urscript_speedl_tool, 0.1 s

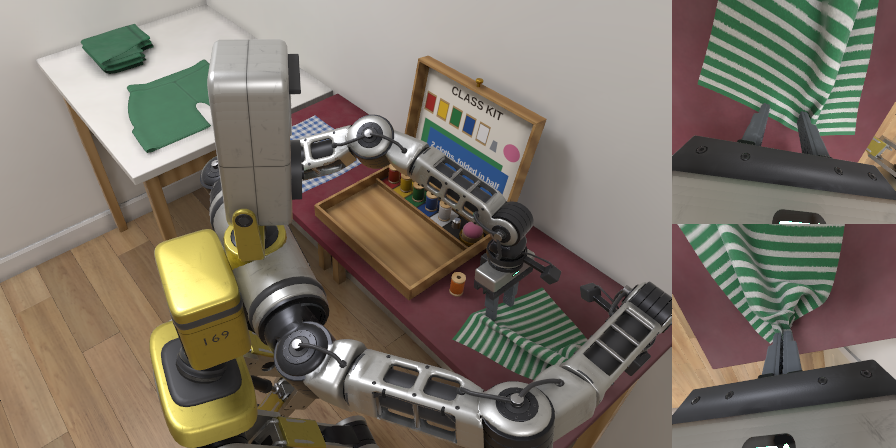R 418 892 526, -8 99 10, 78 0 62, 2. L 294 914 687, 7 99 -9, -79 0 -61, 40. Base. Camera 934, -2 70 71, 100 3 0

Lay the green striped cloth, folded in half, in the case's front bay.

speedl(in_tool([0.010, 0.001, 0.009, 0.00, 0.00, 0.00]), a=5) # right
rq_move(253) # right
speedl(in_tool([-0.006, 0.000, 0.012, 0.00, 0.00, 0.00]), a=5) # left
rq_move(190) # left
set_base([0.000, 0.000, 0.00])
